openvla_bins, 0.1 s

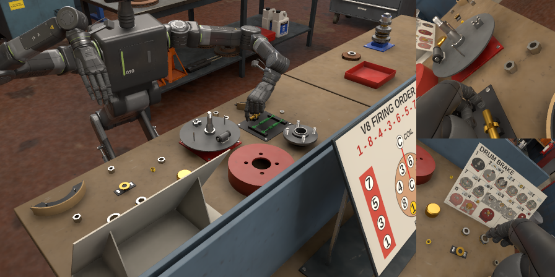R -326 -145 1124, 2 81 58, 54 48 -69, 96, tips 15 -12 123, 21 106 124, 4 106 125, -13 107 122, -28 104 102. L 192 -100 1493, 3 82 58, 73 -41 54, 47, tips 15 -4 124, 15 -90 126, 6 -43 74, -10 -40 66, -21 -39 59. Base. Camera 1639, -3 -81 -58

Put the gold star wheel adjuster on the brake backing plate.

128 128 128 128 128 128 255 128 128 128 128 128 128 128 128 128 128 128 128 128 128 128 128 128 128 128 128 128 126 128 128 128 128 128 128 128 128 128 128 128 128 128 128 128 128 128 128
